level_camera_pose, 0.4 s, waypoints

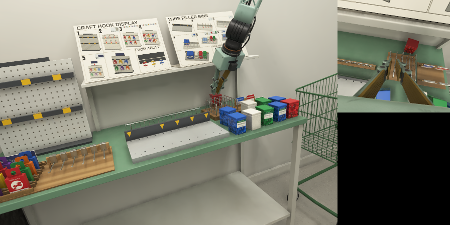R 229 268 1104, -22 85 48, 93 4 36, 16. Base. Camera 425, -4 32 95, 99 12 0
R557567526478585548593504536016 B500500500

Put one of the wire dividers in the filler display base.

R549573525480582554594500535016
